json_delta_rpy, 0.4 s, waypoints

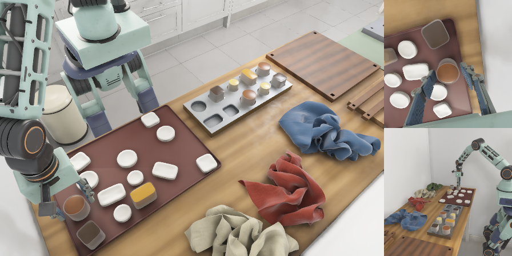R 504 -329 53, 0 -1 -100, -1 -100 1, 63. Base. Camera 868 -256 669, -48 40 -78, 62 79 2

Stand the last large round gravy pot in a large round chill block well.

{"arm": {"position": {"x": 0.0, "y": 0.0, "z": 0.1}, "grip": 0.09}}
